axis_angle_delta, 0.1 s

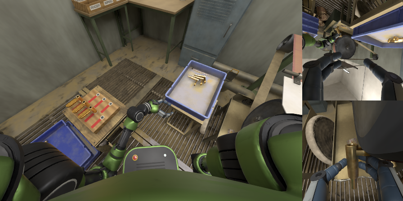R 197 -660 478, 50 -44 -74, -67 -75 0, 20, tips 0 -19 145, 12 19 146, -12 18 146. L 393 -149 694, -5 -94 -35, 100 -5 -3, 51, tips 0 35 145, 12 -34 146, -12 -33 147. Base. Head -4 58. Camera 100 -7 1284, 53 -4 -85, -7 -100 0

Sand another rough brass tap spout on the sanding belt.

right position: 0.0 0.0 0.3; rotation: -0.86 0.42 0.29 0.6; gripper: 0.5; thumb: 0.0 2.8 -1.2; index: 0.0 -2.8 -1.6; middle: 0.0 -2.4 -1.1
left position: 0.0 0.0 0.0; gripper: 5.1; thumb: 0.0 0.0 0.0; index: 0.0 0.0 0.0; middle: 0.0 0.0 0.0
base: 0.0 0.0 0.0
head: -0.1 0.0
